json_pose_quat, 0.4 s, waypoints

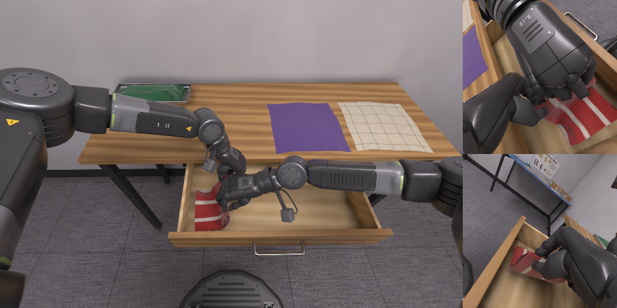R 332 13 810, -5 31 -95, 1 95 31, 1, tips 15 35 125, 22 51 126, 5 51 126, -13 48 122, -28 49 110. L 423 16 808, -6 29 -95, 1 96 29, 0, tips 16 -34 125, 22 -49 125, 5 -49 126, -13 -47 121, -28 -49 109. Base. Head 0 50. Camera 89 -1 1378, 61 0 -79, 0 -100 0
{"right": {"position": [0.332, 0.013, 0.810], "rotation": [0.027, -0.003, -0.987, -0.156], "gripper": 0.001, "thumb": [0.015, 0.035, 0.125], "index": [0.022, 0.051, 0.126], "middle": [0.005, 0.051, 0.126], "ring": [-0.013, 0.048, 0.122], "little": [-0.028, 0.049, 0.110]}, "left": {"position": [0.423, 0.016, 0.808], "rotation": [0.028, 0.000, -0.989, -0.148], "gripper": 0.000, "thumb": [0.016, -0.034, 0.125], "index": [0.022, -0.049, 0.125], "middle": [0.005, -0.049, 0.126], "ring": [-0.013, -0.047, 0.121], "little": [-0.028, -0.049, 0.109]}, "base": [0.000, 0.000, 0.000], "head": [0.000, 0.872]}

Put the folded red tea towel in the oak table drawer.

{"right": {"position": [0.332, -0.002, 0.782], "rotation": [0.027, -0.003, -0.984, -0.177], "gripper": 0.000, "thumb": [0.019, 0.069, 0.110], "index": [0.019, 0.032, 0.116], "middle": [0.005, 0.040, 0.120], "ring": [-0.012, 0.047, 0.122], "little": [-0.028, 0.050, 0.109]}, "left": {"position": [0.423, 0.001, 0.781], "rotation": [0.026, -0.002, -0.986, -0.168], "thumb": [0.019, -0.068, 0.109], "index": [0.019, -0.031, 0.117], "middle": [0.005, -0.039, 0.121]}}
